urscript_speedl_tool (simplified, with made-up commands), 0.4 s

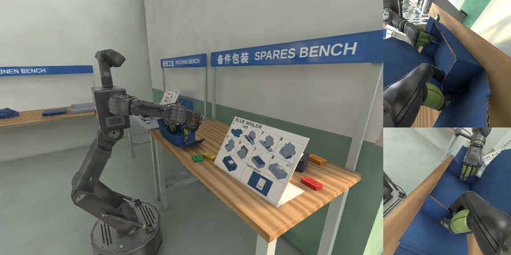R -66 504 1261, -12 99 -1, -51 -5 86, 0, tips 16 40 124, 17 52 126, 6 45 63, -10 42 56, -22 42 50. L -173 511 1491, 33 93 17, -52 3 85, 14, tips 15 -32 124, 23 -61 125, 7 -62 125, -10 -40 60, -22 -40 55. Base. Camera 543, -1 31 95, 100 3 0

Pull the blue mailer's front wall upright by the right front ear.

right: speedl(in_tool([0.001, 0.000, 0.000, 0.00, 0.00, 0.00]), a=5)
right: rq_move(255)
right: set_thumb([0.000, 0.000, 0.000])
right: set_index([0.000, 0.000, 0.000])
right: set_middle([0.000, 0.000, 0.000])
right: set_ring([0.000, 0.000, 0.000])
right: set_little([0.000, 0.000, 0.000])
left: speedl(in_tool([-0.002, 0.000, -0.005, 0.00, 0.00, 0.00]), a=5)
left: rq_move(218)
left: set_thumb([0.000, 0.000, 0.000])
left: set_index([0.000, -0.005, 0.002])
left: set_middle([0.000, -0.003, 0.000])
left: set_ring([0.000, 0.000, 0.008])
left: set_little([0.001, 0.000, 0.007])
set_base([0.000, 0.000, 0.000])
